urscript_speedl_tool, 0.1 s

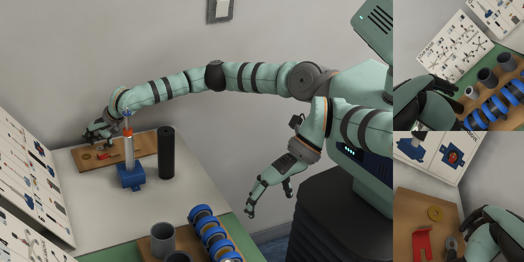R -285 854 1161, 1 100 0, -96 1 29, 20, tips 13 17 91, 14 62 92, 5 36 62. L 162 618 666, 0 100 0, 87 0 50, 81, tips 13 10 103, 18 -89 104, 3 -89 105. Base. Camera 873, 2 56 83, 100 -3 0

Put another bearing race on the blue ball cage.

speedl(in_tool([-0.004, 0.000, 0.039, 0.00, 0.00, 0.00]), a=5) # right
rq_move(193) # right
set_thumb([0.000, 0.000, 0.000]) # right
set_index([0.000, 0.000, 0.000]) # right
set_middle([0.000, 0.000, 0.000]) # right
speedl(in_tool([0.000, 0.000, 0.000, 0.00, 0.00, 0.00]), a=5) # left
rq_move(0) # left
set_thumb([0.000, 0.000, 0.000]) # left
set_index([0.000, 0.000, 0.000]) # left
set_middle([0.000, 0.000, 0.000]) # left
set_base([0.000, 0.000, 0.00])
